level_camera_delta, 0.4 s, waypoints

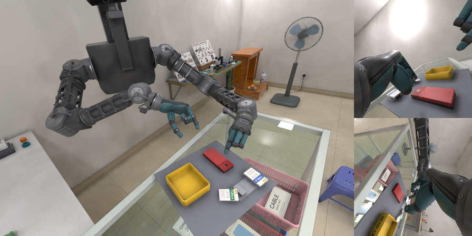R 8 361 491, 41 64 -65, 85 0 53, 40, tips 15 9 124, 15 84 125, 6 44 75, -10 40 66. L 132 408 417, -50 65 -57, 13 71 69, 0, tips 21 -44 80, 17 -47 124, 6 -44 75, -10 -40 66. Base. Camera 475, -5 53 85, 100 10 0

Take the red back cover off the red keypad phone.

R576551463499499500499t500500500i500500500m501500500r500500499 L501506498500500500501t500500500i500498501m500500500r500500500
